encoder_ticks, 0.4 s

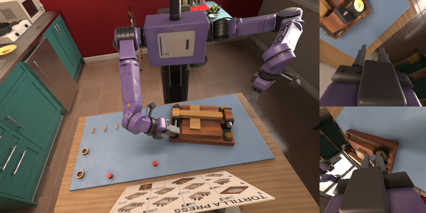R joints 120 -7 1 66 -152 86 137, 583 -34 103, -18 71 -68, -9 -70 -71, 21. L joints 131 69 56 110 -41 -109 -68, 463 335 168, 0 0 -100, -65 76 0, 38. Torso joints 766. Base. Camera 950 -42 709, -65 -8 -76, -1 100 -9
3413,1964,2060,2799,320,3021,3604,21,3538,2836,2680,3296,1583,806,1276,38,766,0,0,2048

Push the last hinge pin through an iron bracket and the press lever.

3450,1963,2067,2862,350,2980,3592,0,3539,2836,2680,3296,1583,806,1276,38,766,0,0,2048
